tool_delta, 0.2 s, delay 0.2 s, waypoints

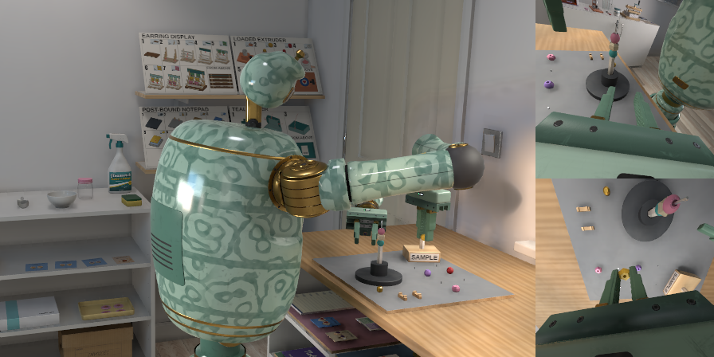R 407 456 1672, 0 100 0, -52 0 86, 18. L 277 506 1794, -14 35 -93, -99 -1 14, 34. Base. Camera 590, 1 19 98, 100 -3 0

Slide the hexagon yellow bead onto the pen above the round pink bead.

R559552451501501508496 L500500499500500500500 B500501500
